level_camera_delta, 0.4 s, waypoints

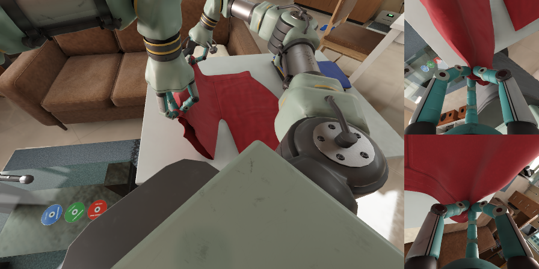R -55 404 653, -46 89 -4, -89 -46 0, 2, tips 0 -12 145, 5 5 143, -6 5 144. L -64 304 276, 1 100 0, 100 -1 8, 5, tips 0 11 145, 9 -5 144, -9 -5 144. Base. Head -41 56. Camera 530, -1 83 56, 100 1 0

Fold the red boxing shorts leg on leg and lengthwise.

R506505506499500501498t500512494i489492493m512491492 L507502506499500501495t500489494i486508491m513507492 B449430499
